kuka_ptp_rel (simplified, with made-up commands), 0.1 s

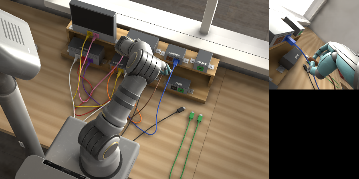R joints 21 48 42 101 -86 88 149, 504 -64 924, 12 -30 -95, 4 -95 31, 0, tips 15 29 90, 16 47 91, 5 38 53. Torso joints 581. Base. Camera -395 -268 2160, 53 19 -83, 39 -92 4

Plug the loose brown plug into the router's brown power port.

PTP_REL {A1 -1.28, A2 1.45, A3 -1.06, A4 -1.67, A5 -1.51, A6 0.16, A7 0.26}
GRIP(0.0)
